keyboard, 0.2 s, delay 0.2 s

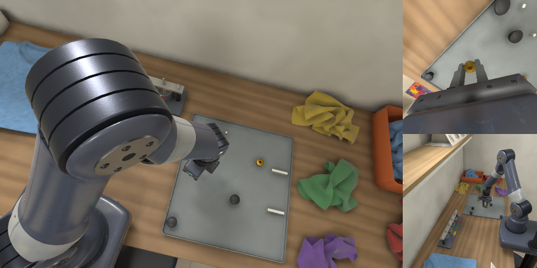R 69 717 184, -1 100 0, 60 0 80, 25. Base. Camera 812, 10 92 38, 99 -11 0

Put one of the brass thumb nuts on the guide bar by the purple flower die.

> r4 x6
